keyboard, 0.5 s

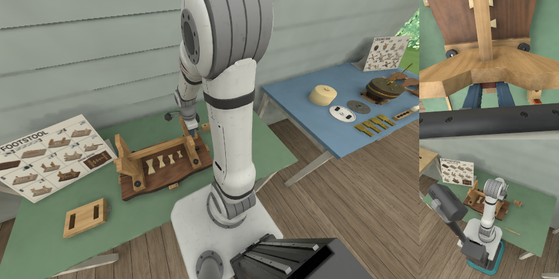R -94 565 449, 0 100 1, -40 -1 92, 21. Base. Camera 777, 0 81 59, 100 0 0

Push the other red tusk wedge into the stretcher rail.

> d1 r5 z18
